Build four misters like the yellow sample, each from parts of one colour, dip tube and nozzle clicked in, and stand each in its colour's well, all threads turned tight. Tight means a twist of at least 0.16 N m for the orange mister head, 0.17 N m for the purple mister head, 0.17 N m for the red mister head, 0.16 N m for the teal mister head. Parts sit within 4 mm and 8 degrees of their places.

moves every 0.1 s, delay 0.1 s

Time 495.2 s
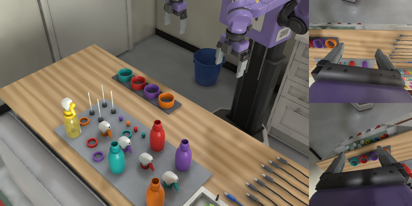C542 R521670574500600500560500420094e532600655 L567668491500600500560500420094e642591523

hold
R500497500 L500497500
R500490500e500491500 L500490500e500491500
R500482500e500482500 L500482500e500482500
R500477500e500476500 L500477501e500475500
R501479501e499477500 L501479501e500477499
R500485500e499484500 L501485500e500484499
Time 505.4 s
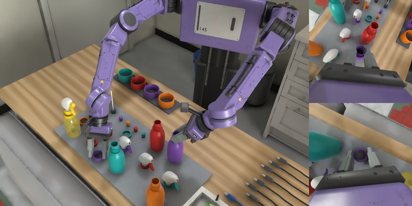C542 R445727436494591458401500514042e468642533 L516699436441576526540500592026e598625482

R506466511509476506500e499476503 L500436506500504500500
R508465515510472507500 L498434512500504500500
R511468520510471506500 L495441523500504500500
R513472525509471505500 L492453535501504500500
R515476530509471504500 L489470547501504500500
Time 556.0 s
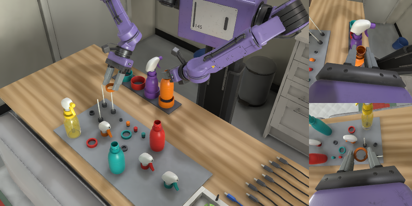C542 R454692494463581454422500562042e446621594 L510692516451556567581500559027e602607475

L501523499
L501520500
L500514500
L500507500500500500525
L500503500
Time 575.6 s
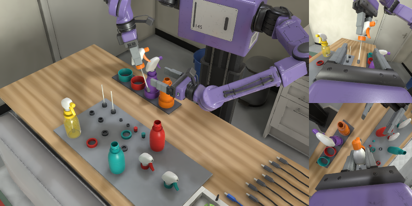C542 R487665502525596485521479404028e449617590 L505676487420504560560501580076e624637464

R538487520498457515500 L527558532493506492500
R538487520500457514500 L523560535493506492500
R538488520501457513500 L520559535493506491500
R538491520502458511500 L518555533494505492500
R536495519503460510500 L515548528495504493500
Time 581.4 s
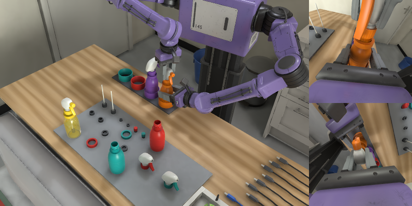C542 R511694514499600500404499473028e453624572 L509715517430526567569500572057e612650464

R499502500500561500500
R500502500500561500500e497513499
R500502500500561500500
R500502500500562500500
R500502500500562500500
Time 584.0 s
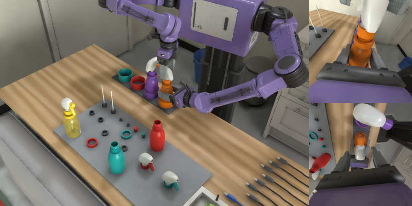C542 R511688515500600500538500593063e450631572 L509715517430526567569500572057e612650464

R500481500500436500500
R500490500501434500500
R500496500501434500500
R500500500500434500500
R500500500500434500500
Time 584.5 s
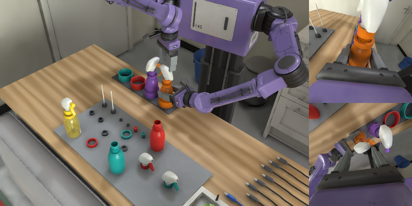C542 R511680515500600501435499576063e452623573 L509715517430526567569500572057e612650464

R499500500500435500500
R500501500500436500500
R500505500500437500500
R500511500500439500500
R500521500500441500500
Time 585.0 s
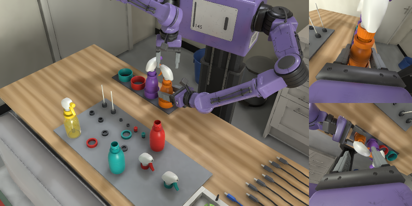C542 R511681515499600500401499484063e453620574 L509715517430526567569500572057e612650464

R500529500500445500500
R500532500500455500500
R500528500500467500460
R501517500500482500460
R501507500500492500460
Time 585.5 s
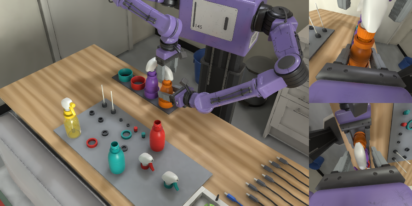C542 R511694514499600500436499423049e453622572 L509715517430526567569500572057e612649464

R500502500500498500466
hold
hold
R500501500500503499500
R500502500500514500500e498507500
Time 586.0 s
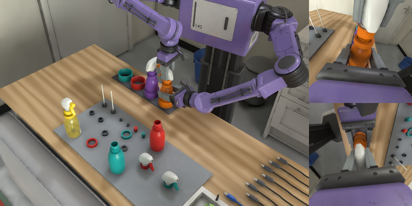C542 R511694514499600500439499421028e453622572 L509715517430526566569500572057e612650464

R500503500500527500500
R500503500500543500500
R499504500500554499500
R499504500500561499500
R499504500500563499500
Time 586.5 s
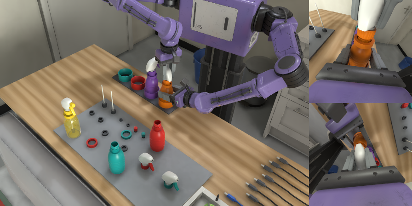C542 R511694514499600500404499473028e452626571 L509715517430526567569500572057e612650464

R500504500500564500500
R500504500500564500500
R500504500500564500500
R500504500499564500500e496517501
R500504500499564500500
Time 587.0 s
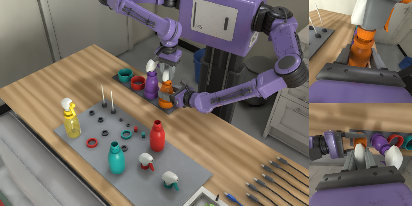C542 R511694515499600501424499565028e451630571 L509715517430526567569501572057e612650464

R500504500499564500500
R500504500500564499500
R500504500500563500500
R500504500500563500500
R500504500499563500500
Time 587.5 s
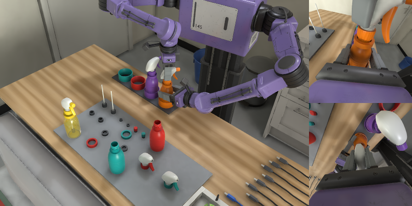C542 R511695515500600501512499599028e450636572 L509715517430526567569501572057e612650464

R500504500499558500500
R500504500500551500500
R500504500500541500500 L500500499500500500497
R499504499500531500500 L499500499
R499504499500520500500
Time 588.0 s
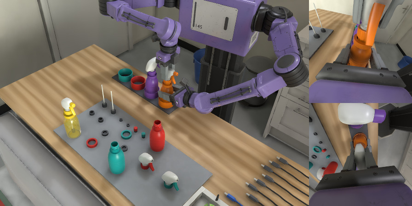C542 R512695515501600500571500571028e450640572 L509715517432526568571500571057e611649464

hold
hold
hold
hold
hold
R499504500500502500532 L499500499500498500519
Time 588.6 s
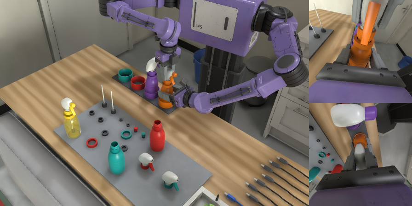C542 R511695515501600500578500562028e450641572 L509715517431526568570500571057e611649464

hold
hold
R500499500
R501493500 L504499497
R500483500 L510498491
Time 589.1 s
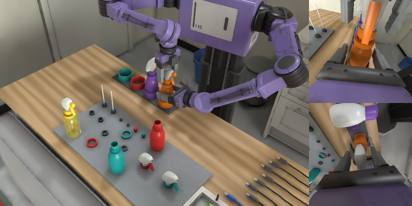C542 R511695515501600500579499561060e450641572 L509715517430526567569500572076e612649464

R500468499499499501500 L518496482
R499453499499497502500 L527494474
R495448496499493504500 L527493474
R488452491499489506500 L519493481499501499500
R480466484498487507500 L507490484497501497500
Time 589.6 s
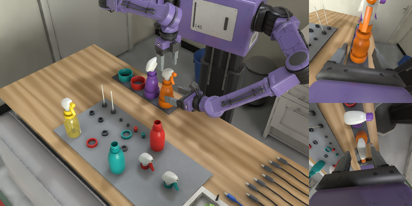C542 R509676513496600498574504567060e451630572 L519712507430526566569500572076e621644464

R471482477498486508500 L499485479495502495500e498475501
R462500471498484509500 L493479470493503493500e493467502
R455514464499481511500 L489475462491503492500e486461504
R450524459499479513495 L486473457489504491476e480460506
R448532457499477514500 L484474455489504491500e475462509
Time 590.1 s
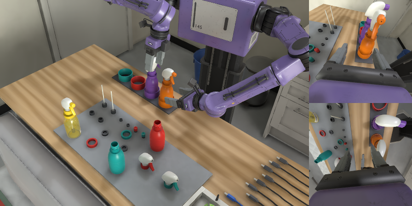C542 R492676499483598493552515584055e453624571 L516703493436541565572501569071e617629465

R447535457500477514500 L483474454489504491500
R447536458501477515500 L482473455489503491500
R448536458502478515500 L481474455489503491500
R449535458502478516500 L481476454489504491500
R449535458503478516500 L482479453490504491500
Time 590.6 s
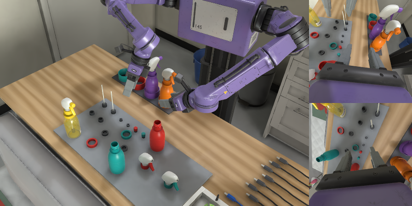C542 R471690482467594488519520596055e455628566 L509692475446558561576502565052e607618469

R449536458504478517500 L481482453490504491500
R449537458505479517500 L483489458491503492500
R450537459505479517500 L486498466492503493500
R453537462506480516500 L490506476494502495500
R459536466506482515500 L494511485496501497500
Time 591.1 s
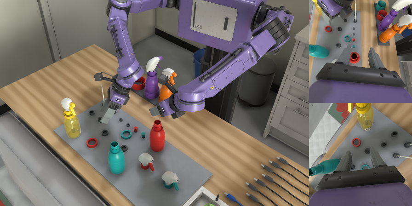C542 R445708461448583481479510597055e463639552 L501687455459574554580500560052e587623474

R469532473505486513500 L497512492497501498500
R481525483503490509500 L499511495498501498500
R491516491501494506500 L500509498
R496509496500496503500 L500506499499500499500
R499505499
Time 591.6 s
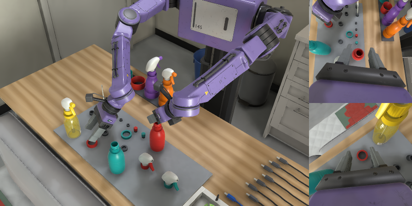C542 R436718454440577477464500593055e471648546 L500692452462576552581500559052e584628475

hold
hold
hold
R500511500 L500511500
R500522500 L500521500
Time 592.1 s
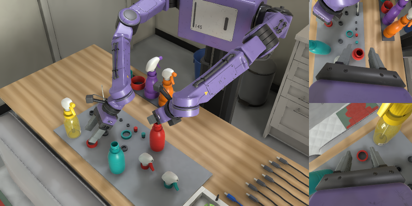C542 R436719454440577476463501593055e471649546 L500693452462577552581500559052e583628475

R500528500 L500528500
R500525500 L500524499
R500516500 L500516500
R501507500500500501483 L501507501499500500471
hold
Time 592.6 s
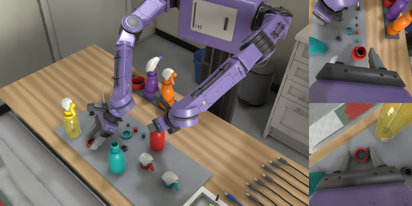C542 R436729453440577476463500593053e474655545 L500702452462576552581500559052e582633475

R500500501 L501500500
hold
R500499500500500500496 L499499500
R500491500 L500492500
R501482502500499499500 L500484501500501500500
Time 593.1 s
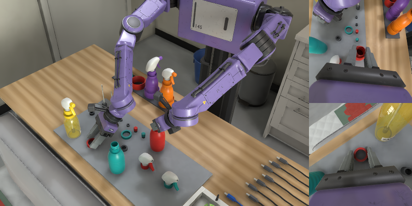C542 R436728454440576476463500593041e474655544 L500701452462577551581500559026e582632475

R504472508501497499500 L502481505500502500500
R509464516501494499500 L504482513500505500500
R514455528501490499500 L510481530500511500500
R519448538501487499500 L515478546499516499500
R523446544501486499500 L519477558499519499500
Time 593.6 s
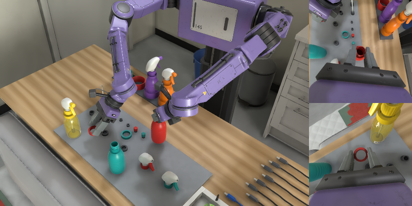C542 R441711462444577470453500588041e460639556 L503693461468577555587500549026e586622475

R523448545501487499500e470465551 L520479561500520499500e515465507
R521456539501489499500e478474545 L519483554501518500500e513475505
R516465529501491499500 L515487542501515500500e509482504
R510480516 L509493525501509500500
hold
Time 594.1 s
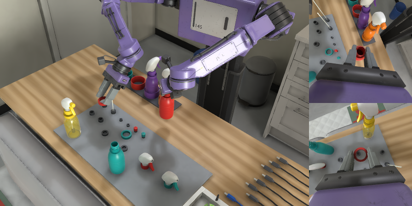C542 R449692478450578462439500579041e450627575 L510685483483578561596500526026e591610478

hold
R500500500
hold
L500499501
B500500493
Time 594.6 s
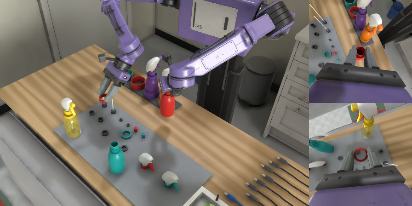C542 R449692478450578462439500579041e450626575 L511685483484577561597500526026e591610478

B500500480
B500500465
R498500502 L498500501 B500500453
L498500502 B500500442
B500500434
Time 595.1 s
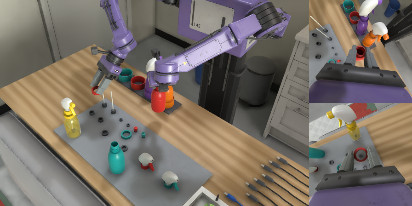C542 R436692497445578469450500587041e450626593 L497685493492577563599500512026e577610477

R500500501 L500500502500501500500 B500500428
R500500501 L500500501 B500500426
B500500426
B500500428
B500500433
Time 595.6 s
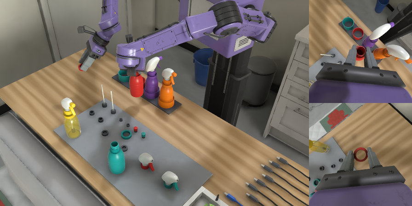C542 R417692538439578485475500597041e457626627 L475686519510577563599500484026e547610481

B500500442
R501499499 L501499499 B500500453
B500500465
R501499498 L501499498500499500500 B500500478
R501500498 L501500498
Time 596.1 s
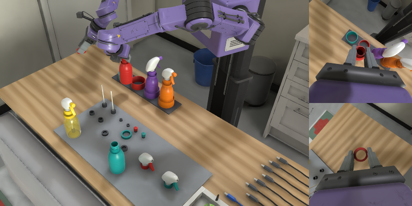C542 R412692565438578495491500600041e465626646 L466685536520577560595500468026e531610487

R501500497 L501500498
L501500498
hold
hold
hold
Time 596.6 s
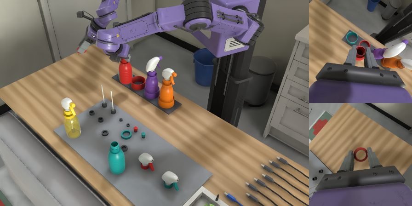C542 R412692564437578495492500600041e465626645 L466685535520577560595500469026e531610487

L506500505500504500500
L513501510500509500500
L522501518500515500500
L527502523500519500500
L528506523500520500500
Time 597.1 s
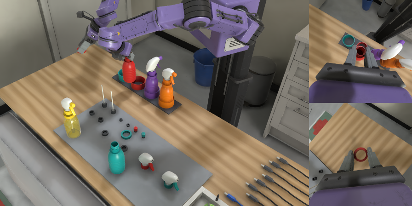C542 R412692564438578495492500600041e465626645 L473686541529577556589500454026e531608489

L523510519500517499500
L515510512501512499500
L507508505501508499500
L503506501
L502504500500502500500
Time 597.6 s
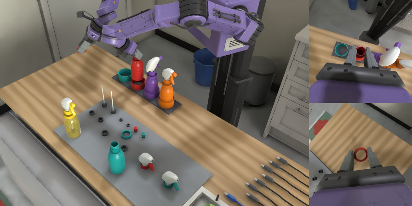C542 R412692564438578495492500600041e465626645 L479690546540576551579500438026e528610492

hold
hold
hold
hold
L500505501501500500500
L500511503
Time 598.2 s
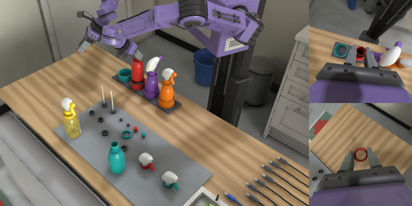C542 R412692564437578495492500600041e465626645 L480690546540577550579500438026e528610492

L500519503
L500523502501500500500
L500524501
L500521500
L500515501
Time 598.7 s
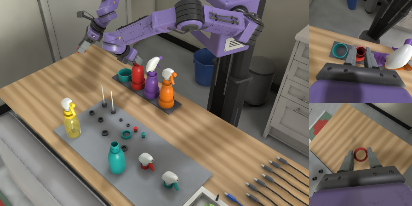C542 R412692564438578495492500600041e465626645 L480699547540576551578500438026e525616493

L500508501500500500526
hold
hold
hold
L500498499
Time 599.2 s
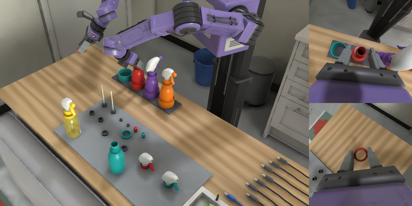C542 R412692564437578495492500600041e465626645 L480702547540576551578500438052e524617493

L501489500
L501478499
L501463496e511483493
L501453491
L503454479
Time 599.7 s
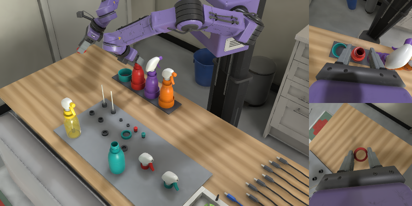C542 R412692564438578495492500600041e465626645 L480693546540576551578500438052e528611491

L504463467
L506478452
L507491441501502501504
L507503433501509508500
L507511431501516515500e521507469
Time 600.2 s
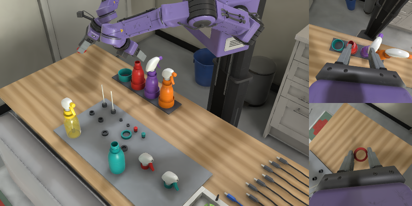C542 R412692564437578495491500600041e465626645 L482681527539576551578502437056e537607481

L507516431500523520500e523509469
L507518432500526522500
L506518432499529522500
L505518432498530522500
L505519431497531521500e524515474
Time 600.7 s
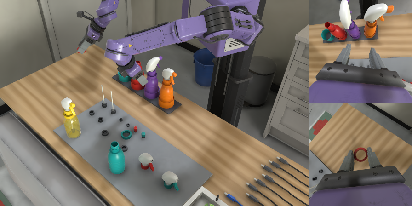C542 R412692564437578495491500600041e465626645 L485688496530587539545523414056e548611468

L505519431497531520500e525518475
L505518431496531519500e524519477
L505518431495532518500e523519480
L505518431494532516500e521520482
L505519431493533515500
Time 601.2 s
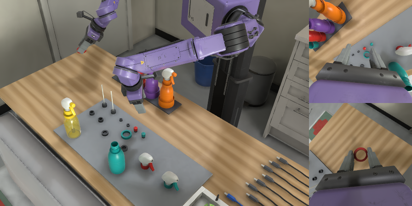C542 R412692564437578495491500600041e465626645 L487696465517596523492524403056e559620458

L505519431492533514500
L505520433491533513500
L504521439491530511500
L503522449491527509500
L501519465493519507500
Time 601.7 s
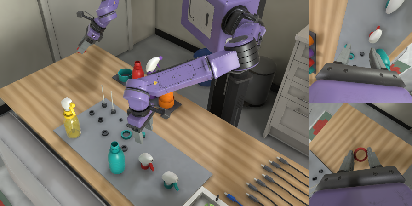C542 R412692564437578495491500600041e465626645 L490705435505600506444508418056e565628453

L500514480495513505500
L500509491
L499504496498503501500
hold
hold
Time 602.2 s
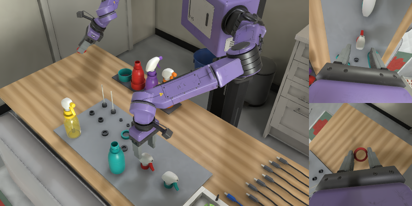C542 R412692564437578495492500600041e465626645 L490710427500600500431500428056e566630452

hold
L500516501500501500500e499510499
L500531501
L500542501
L499540501
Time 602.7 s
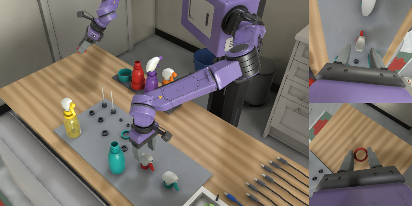C542 R412692564437578495492500600041e465626645 L490717428500600500431500428056e564634452

L500528501
L500513501500500501460
L500503500500500501460
L501500500500500500460
L501500500500500500490
